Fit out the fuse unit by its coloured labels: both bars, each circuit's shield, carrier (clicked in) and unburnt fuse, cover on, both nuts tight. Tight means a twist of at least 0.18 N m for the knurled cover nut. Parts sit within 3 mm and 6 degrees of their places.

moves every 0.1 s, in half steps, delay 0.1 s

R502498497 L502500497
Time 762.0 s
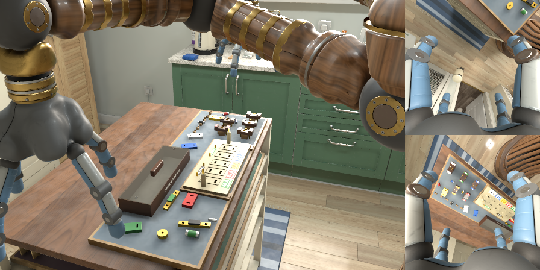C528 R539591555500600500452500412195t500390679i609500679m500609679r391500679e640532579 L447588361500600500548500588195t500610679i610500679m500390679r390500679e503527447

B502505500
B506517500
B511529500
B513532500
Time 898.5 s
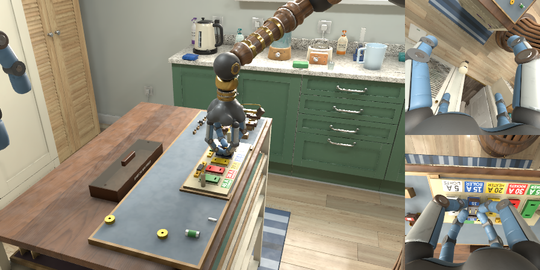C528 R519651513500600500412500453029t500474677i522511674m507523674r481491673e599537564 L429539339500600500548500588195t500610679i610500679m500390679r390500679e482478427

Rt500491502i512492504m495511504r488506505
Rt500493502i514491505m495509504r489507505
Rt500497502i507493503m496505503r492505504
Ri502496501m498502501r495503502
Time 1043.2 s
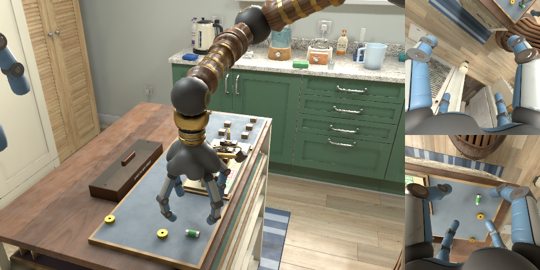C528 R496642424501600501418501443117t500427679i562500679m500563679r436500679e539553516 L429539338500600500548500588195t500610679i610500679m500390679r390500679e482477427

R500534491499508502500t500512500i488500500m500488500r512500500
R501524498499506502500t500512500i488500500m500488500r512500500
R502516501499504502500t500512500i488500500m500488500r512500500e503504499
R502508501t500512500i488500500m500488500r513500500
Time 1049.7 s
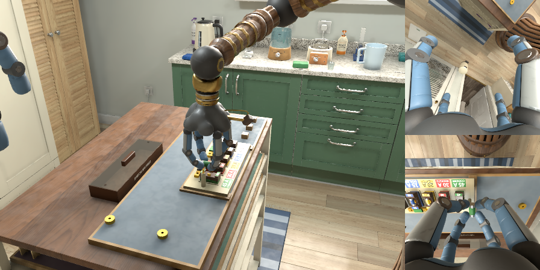C528 R505635470500600500409500458025t500477679i521500679m500521679r477499679e570544549 L429539339500600500548500588195t500610679i610500679m500390679r390500679e482477427

R511532545e529504514
R506536517r504502498e510512499
R502530501e499514493
R500520496e497512494
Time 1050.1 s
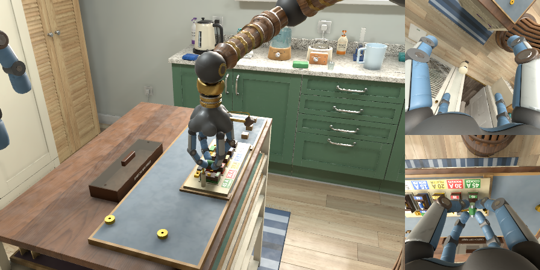C528 R507642476500600500409500458025t500477679i521500679m500522679r477499679e575545551 L429539339500600500548500588195t500610679i610500679m500390679r390500679e482477427

R502512497e498508496
R503506499e498504496
R503502499e499502497
R503500499e498500499
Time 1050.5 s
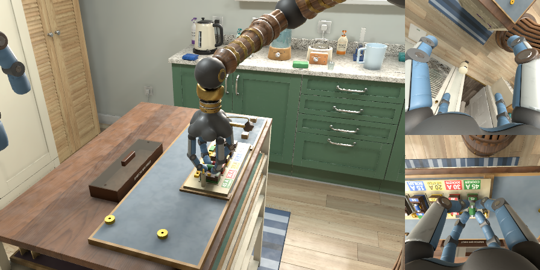C528 R506644476500600500409500458025t500477679i522500679m500522679r477500678e574547550 L429539339500600500548500588195t500610679i610500679m500390679r390500679e482478427

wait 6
R501498498
hold
hold
R501500498
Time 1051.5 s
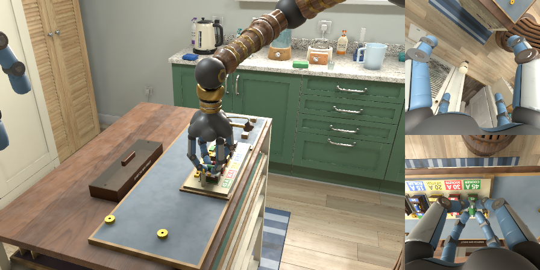C528 R506644476500600500409500458025t500477679i522500679m500522679r477500678e574547550 L429539339500600500548500588195t500610679i610500679m500390679r390500679e482478427

hold
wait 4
R503504499
R502508501
R502508501
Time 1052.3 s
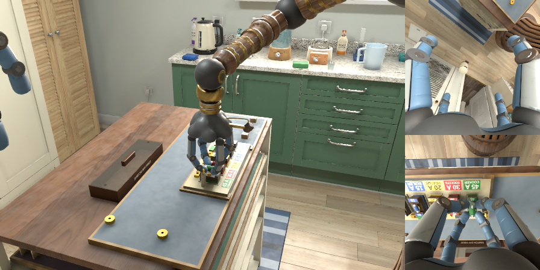C528 R506645476500600500409500458025t500477679i522500679m500522679r477500678e574548550 L429539339500600500548500588195t500610679i610500679m500390679r390500679e482478427

R502506501
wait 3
R501498498t500502499i498499499m499499499r502501499
Rt500501500i499500500m500499500r501500500
Rt500499500i501500500m500501500r499500500
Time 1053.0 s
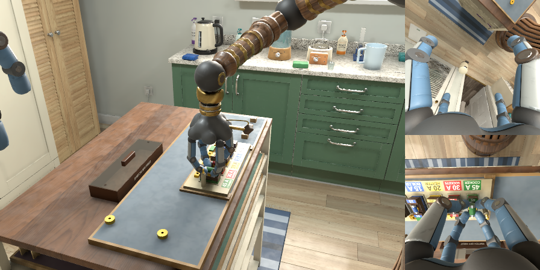C528 R506646476500600500409500458025t500477679i522500679m500522679r477499678e574548550 L429539339500600500548500588195t500610679i610500679m500390679r390500679e482478427

Rt500498500i502500500m500502500r498500500
Rt500497500i503499500m500503500r497500500
Rt500497500i503499500m500504500r497500500
Ri503500500
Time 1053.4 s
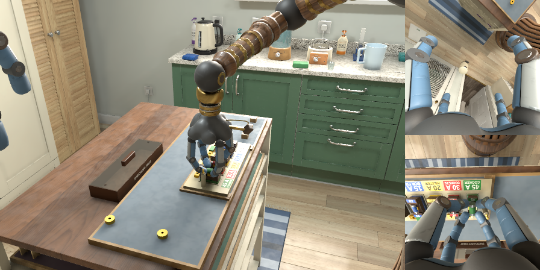C528 R506646476500600500409500458029t500475679i524501679m501523679r476499679e574548550 L429539339500600500548500588195t500610679i610500679m500390679r390500679e482478427

Ri502500500
hold
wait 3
R503484499
R498468499
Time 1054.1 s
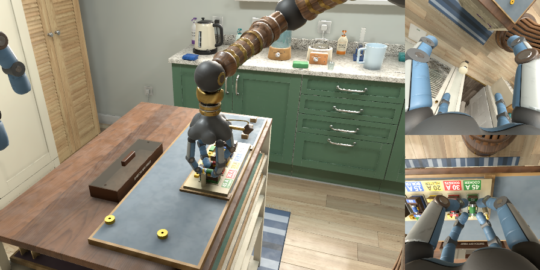C528 R506646476500600500409500458034t500473679i526500679m501526679r474499679e574548550 L429539339500600500548500588195t500610679i610500679m500390679r390500679e482478427

R478452506i501500500
R454446516m499501500r499501500e472468500
R421462529500498500500e458470490
R396484538e446476478
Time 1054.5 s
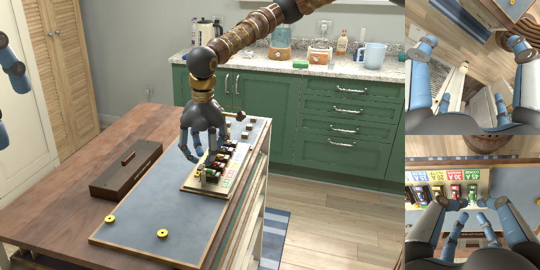C528 R496636480500600500409500458034t500473679i527500679m500527679r473500679e569542550 L429539339500600500548500588195t500610679i610500679m500390679r390500679e482478427

R385496541e440486468
R383498540e438488463
R385498541e437490457
R385498541501498503500e436494450
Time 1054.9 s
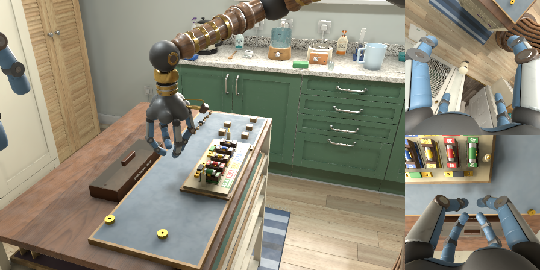C528 R474636488501600500410501457035t500473679i527500679m500527679r473500679e559539545 L429539339500600500548500588195t500610679i610500679m500390679r390500679e482478427

R387498542e433492444
R393500538e432492438
R410508534e439498438
R431518525
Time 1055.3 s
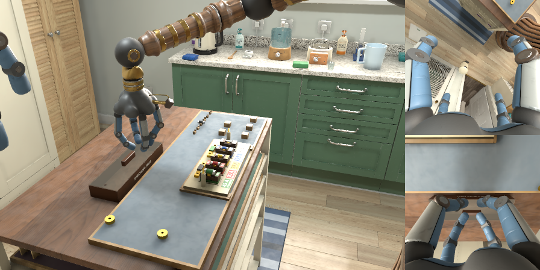C528 R449636497501600499410501457035t500473679i527500679m500527679r473500679e545537533 L429539338500600500548500588195t500610679i610500679m500390679r390500679e482477427

R456526517
R478528511
R493524508
R501516503501498503500
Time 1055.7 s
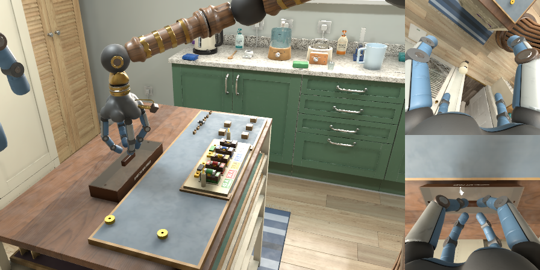C528 R440641500501600499410501457035t500473679i527500679m500527679r473500679e538539524 L429539338500600500548500588195t500610679i610500679m500390679r390500679e482477427

R503510499
R502506501
hold
hold
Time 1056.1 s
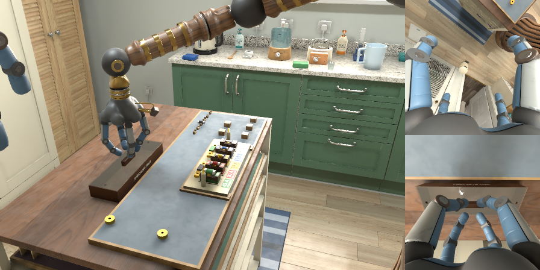C528 R440644500500600500410500456035t500473679i527500679m500527679r473500679e537540523 L429539338500600500548500588195t500610679i610500679m500390679r390500679e482477427

hold
hold
R504498500
hold
R506498501
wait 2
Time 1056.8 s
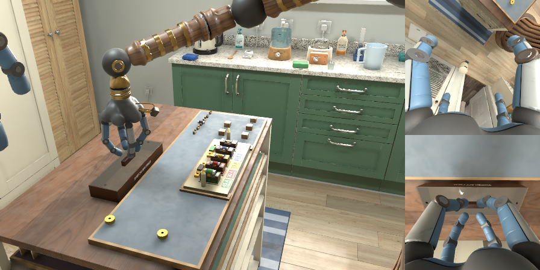C528 R440644500500600500410500456035t500473679i527500679m500527679r473500679e538541523 L429539338500600500548500588195t500610679i610500679m500390679r390500679e482477427

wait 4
R502504501
R500512500
R500520500500502500500
R502524501
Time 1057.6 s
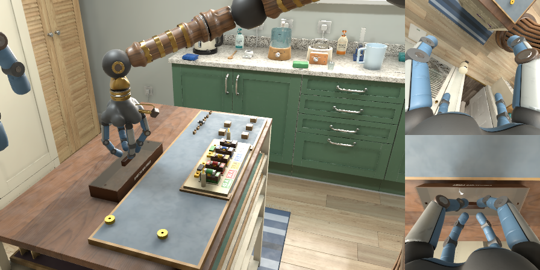C528 R440645500500600500410500456035t500473679i527500679m500527679r473500679e537541522 L429539338500600500548500588195t500610679i610500679m500390679r390500679e482477427

R504522500
R504516498
R503508499
hold
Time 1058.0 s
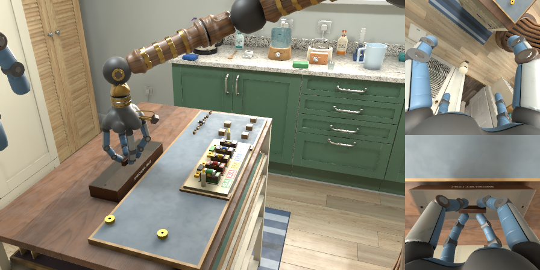C528 R440650500500600500410500457035t500473679i527500679m500527679r473500679e537544520 L429539338500600500548500588195t500610679i610500679m500390679r390500679e482477427

hold
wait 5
Rt500505500i494500500m500495500r505500500
hold
Rt500505500i494500499m500495500r505500500
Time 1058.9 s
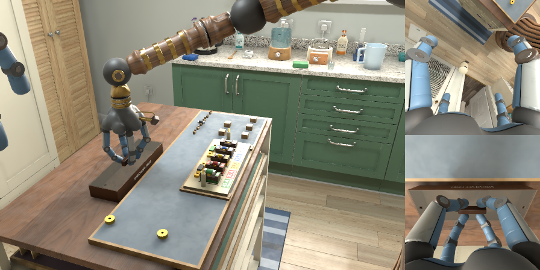C528 R440651500500600500410500457031t500475679i525500680m500526679r474500679e537544519 L429539338500600500548500588195t500610679i610500679m500390679r390500679e482477427

Rt500505500i493500499m500494500r505500500
Rt500505500i497500500m500494500r505500500
Rt500503498i495500497m500495497r505500497
Rt500508494i487500492m501487492r513500492
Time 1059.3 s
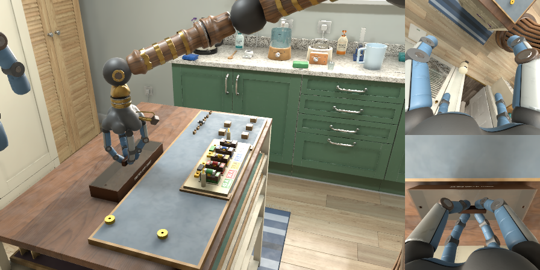C528 R440650500500600500410500457023t500480680i521500680m499522680r478500680e537544519 L429539338500600500548500588195t500610679i610500679m500390679r390500679e482477427

Rt500513491i479500487m501480487r520499487
Rt500514492i479501488m501480488r520499488
Ri481502489m502481489r518497490
Ri483504490
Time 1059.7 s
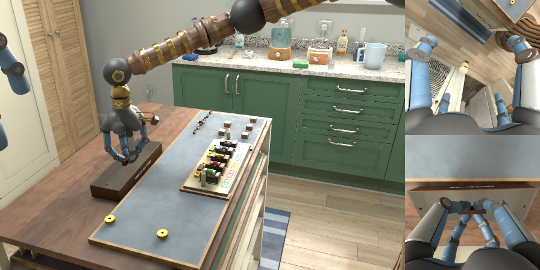C528 R440651500500600500410500457018t500482677i517498677m498519677r481502677e537544519 L429539338500600500548500588195t500610679i610500679m500390679r390500679e482477427

Rr518495490
Ri483505490
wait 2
R503496499
Ri483506490m504482489r518494490
R503494499
hold
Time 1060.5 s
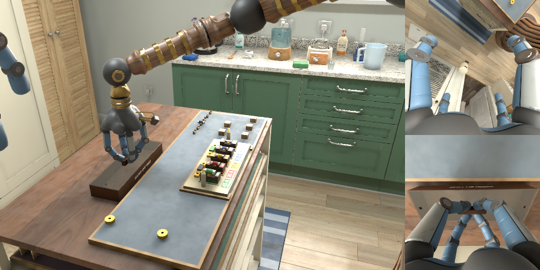C528 R440651500500600500410500457018t500482677i517498677m498519677r481502677e537544519 L429539338500600500548500588195t500610679i610500679m500390679r390500679e482477427

Ri483507490r518493490
hold
R504486500
R504472500m505482490r518492490e493484501
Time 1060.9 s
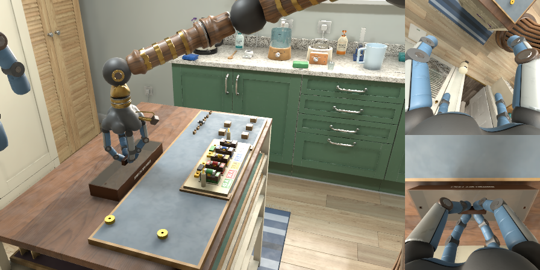C528 R440650500500600500410500457018t500481677i517498677m498519677r481502677e537544519 L429539338500600500548500588195t500610679i610500679m500390679r390500679e482477427

R507450499e497472514
R516430500i484508491r518491490
R538414501
R564410501e540462567
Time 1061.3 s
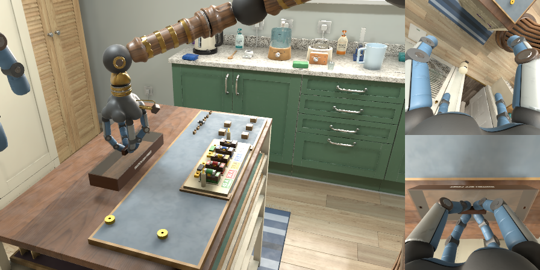C528 R442639500500600500410500457018t500481677i517498677m498519677r481501677e539539525 L429539338500600500548500588195t500610679i610500679m500390679r390500679e482477427

R589422502e557470574
R606442503i484509490m506482489r518491489e567480572
R618464503e574490567
R621478502e578496560
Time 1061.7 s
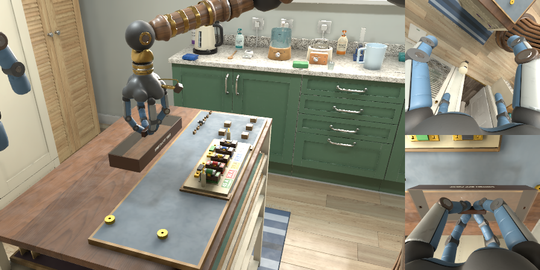C528 R461624500499600500410499457018t500481677i517499677m498519677r481501677e552532542 L429539338500600500548500588195t500610679i610500679m500390679r390500679e482477427

R622490500499500497500m507482489r518490489e579504552
R624498501e582506546
R624500501e582506542
R623500498t499513492i484510490r518489489e582504537
